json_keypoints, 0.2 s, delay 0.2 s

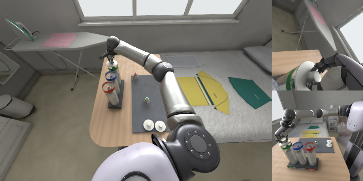R 675 -47 295, 0 0 -100, 98 18 0, 19, tips 13 23 104, 20 54 105, 5 55 105, -8 34 53. Base. Head -21 57. Camera 117 -26 736, 50 -19 -84, -36 -93 0
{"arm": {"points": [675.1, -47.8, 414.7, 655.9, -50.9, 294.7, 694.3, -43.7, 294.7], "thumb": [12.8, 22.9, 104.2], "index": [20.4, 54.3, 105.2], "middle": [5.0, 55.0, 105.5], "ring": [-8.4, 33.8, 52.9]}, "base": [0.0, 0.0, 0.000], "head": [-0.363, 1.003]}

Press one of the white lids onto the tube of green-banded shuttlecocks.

{"arm": {"points": [673.2, -47.5, 415.2, 661.3, -49.3, 295.2, 685.5, -44.8, 295.3], "thumb": [12.7, 26.3, 103.7], "index": [20.0, 53.2, 104.3], "middle": [4.9, 53.0, 104.9], "ring": [-8.4, 33.8, 52.8]}, "base": [-0.2, -0.2, 0.000]}
